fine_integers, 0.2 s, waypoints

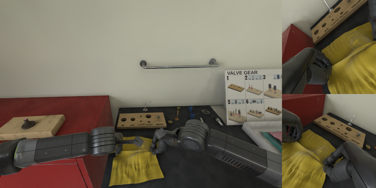R 529 22 31, -14 35 -93, 93 37 0, 0, tips 18 40 123, 23 54 127, 7 51 125, -13 47 121, -28 49 109. L 509 173 15, 0 2 -100, -99 -17 0, 0, tips 18 -57 117, 20 -68 125, 4 -60 124, -12 -61 121, -28 -63 109. Base. Head 9 20. Camera 162 14 504, 87 14 -48, 15 -99 -2
52935,2196,3113,-15725,-23245,-3042,0,1764,4043,12253,2304,5351,12664,706,5113,12543,-1294,4712,12148,-2768,4888,10896,50924,17272,1504,-23891,20189,255,0,1825,-5715,11664,2032,-6815,12510,402,-6040,12446,-1249,-6058,12133,-2764,-6253,10883,0,0,0,1484,3514

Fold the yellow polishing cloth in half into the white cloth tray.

52962,2235,3041,-15719,-23246,-3040,0,2187,7855,9906,1736,2190,11010,464,3908,11875,-1294,4706,12148,-2756,4883,10895,50842,17276,1169,-23950,20217,235,0,2106,-7929,10086,2008,-4442,11636,502,-4836,11944,-1250,-6014,12133,-2758,-6211,10884,-6,-55,15,1487,3516
